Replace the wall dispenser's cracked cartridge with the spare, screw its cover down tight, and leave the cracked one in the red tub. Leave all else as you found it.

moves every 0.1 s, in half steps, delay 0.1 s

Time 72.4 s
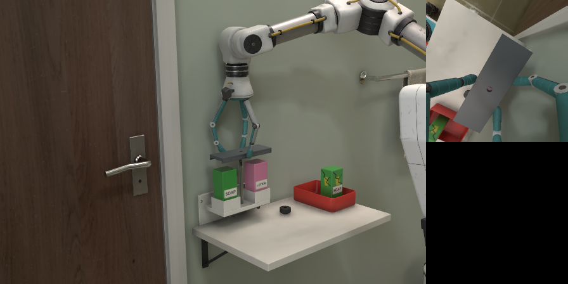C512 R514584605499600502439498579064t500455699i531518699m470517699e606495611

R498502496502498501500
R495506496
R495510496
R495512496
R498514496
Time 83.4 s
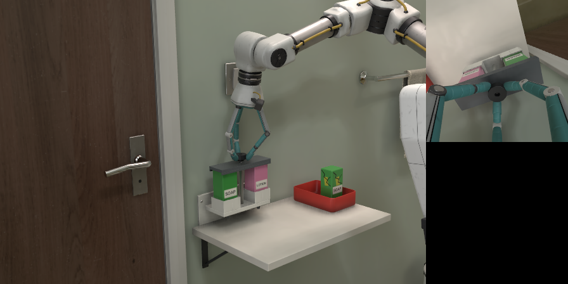C512 R516587602489598515406484530026t500482698i516510699m483511700e611495615

R498496496485636521500e497466469
R498496496485636521500i480488492m520485491
R500496497485636521500e495462462
R500496497485636521500t500512497i478489491m519485491
R500496497485636521500
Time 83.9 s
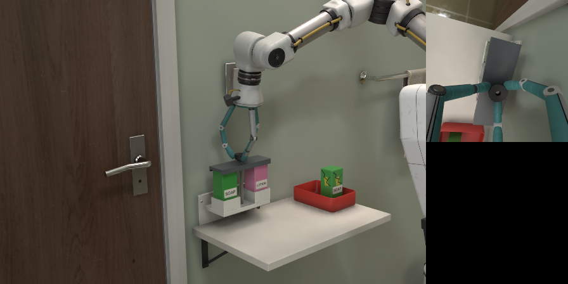C512 R516587602489598515484484597026t500482698i517510699m484511699e610486607

R500496497485636521500e494464457
R500496497485636521500
R498496496487636523500m517486493
R499496494488630521500e487460433
R500496497490594515500e487466440
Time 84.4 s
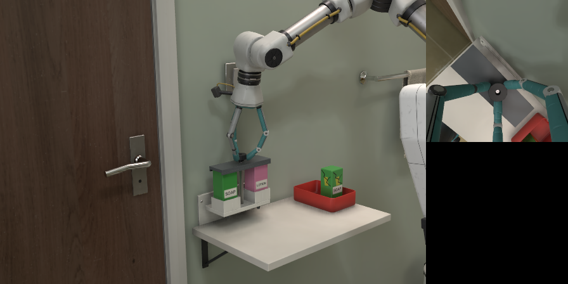C512 R516587602489598515573498568026t500481698i518509700m485511698e609479597

R498496496495552509500i476491490m516486493
hold
hold
hold
hold
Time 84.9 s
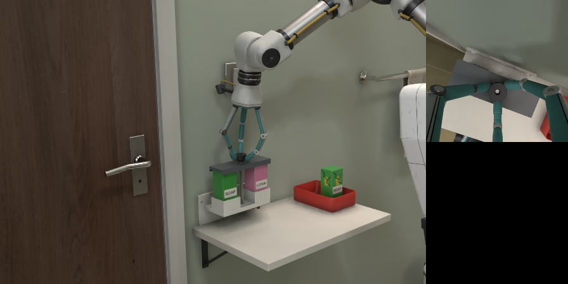C512 R516587602489598515587502550026t500481698i518510699m484510698e608476591

Rt500507498i488495496m508493497
R501496496502496501500t500499500i500499500m500500501
R501496496504476498500i501500500m499500500
R500498497506450492500t500498500i501501500m499500500
R500500497510416488500t500498500i501501500m499500500
R500500497514392483500t500497500i502501499m498502500e507534552
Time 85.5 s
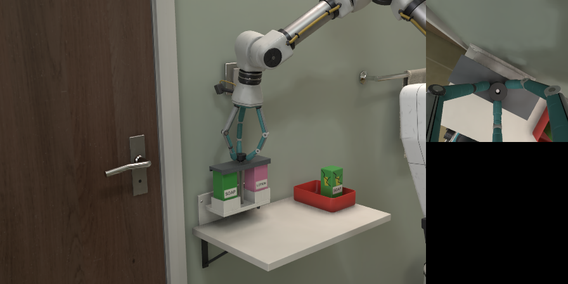C512 R516587602488598515572498569031t500479699i520512700m482511698e609478595

R501498498515376481500t500497500i503500499m497503500
R500498497516370480500e505536548
R500498497516368480500t500498500i502501500m498500500
R500498497516368480500m498500501
R500498497516368480500t500498501e506542546
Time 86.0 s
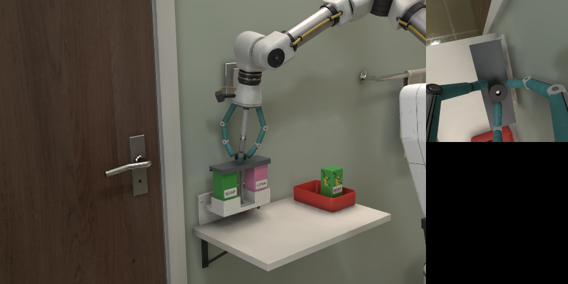C512 R516587602488598515499484599038t500475699i523512699m479513698e610483603

R500500497516368480500i500501500
R498498499516368480500e501538534
R500498497516368480500m499500500
R500498497516368480500e500534528
R500498497515368479500
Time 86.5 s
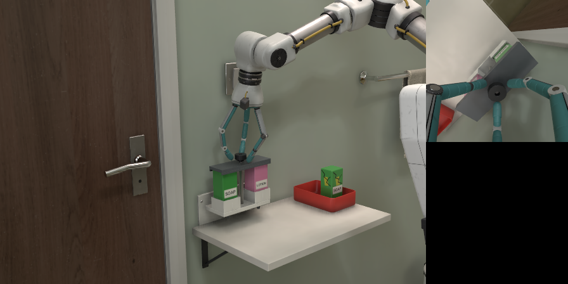C512 R516587602488598515418481554041t500473700i523513699m477514699e611491612

R500498497516368480500e497532523
R500500497518368478500
R500498497516368480500e498530519
R500498497516368480500
R500498497516368480500e499528517
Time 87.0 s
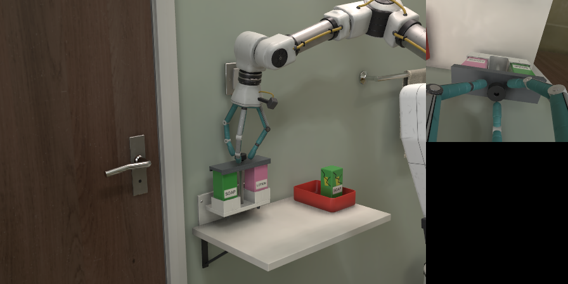C512 R516587602488598515411496454041t500473700i523513699m477514699e612498617

R500498497516368480500
R498498496518366478500
R500500497518366478500e497526513
R500498497516368480500
R500498497516368480500
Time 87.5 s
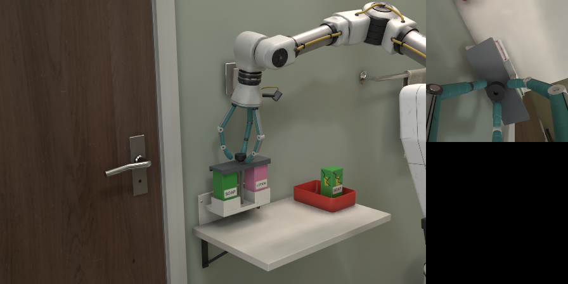C512 R516587602488598515486514402041t500473700i523513699m477514699e611504620

R501498496516368480500e497522510
R500498497516368480500
R500498497516368480500
R500498497516374480500e500522510
R500500497511408486500
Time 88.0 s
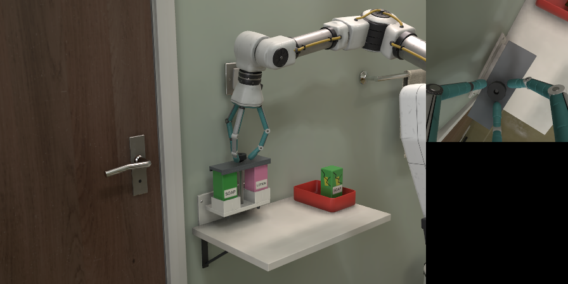C512 R516587602488598515572519433041t500473700i523513699m477514699e611508623

hold
hold
hold
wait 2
Rt500505500i496498500m504498500
hold
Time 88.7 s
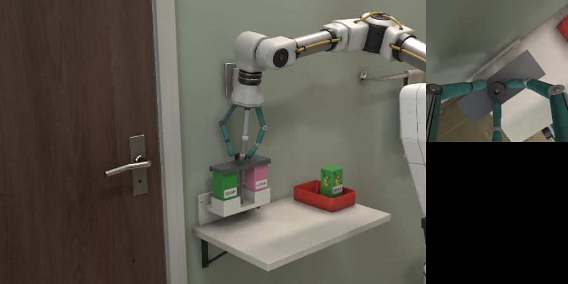C512 R516587602488598515585518451041t500473700i523513699m477514699e611509623

Rt500505500i496498500
R500498497500504500500t500504500i496498500m503498500
R500498497497524503500i497498500m503498500
R501498496495550506500t500501499i500499500m499500500e498494496
R501498496490582512500t500506498i493496498m505497499
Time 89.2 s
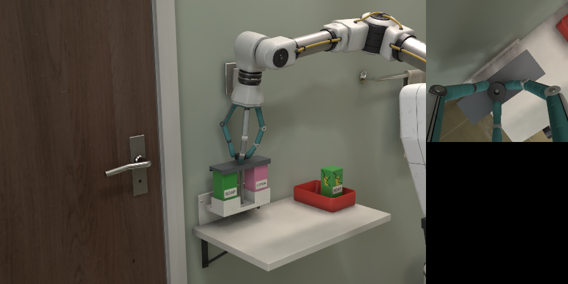C512 R516587602488598515582518445029t500479700i519511700m482511699e611509623

R501498496487608516500t500512496i486494495m512493496e503482493
R500498497485624519500t500516495i481492493m517490494
R501498496485630519500t500517495i480491493m517490494e502476488
R501496496485632521500t500517494i480490493m518490493
R501496496485632521500
